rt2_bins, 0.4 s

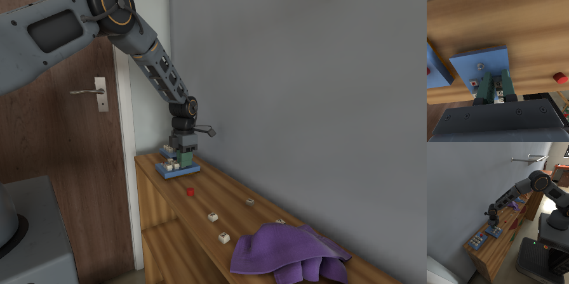R 548 199 46, 0 0 -100, -14 -99 0, 17. Base. Camera 164 -386 318, 63 72 -28, 75 -66 2

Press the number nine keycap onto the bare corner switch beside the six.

0 128 128 125 128 128 128 254 128 128 128
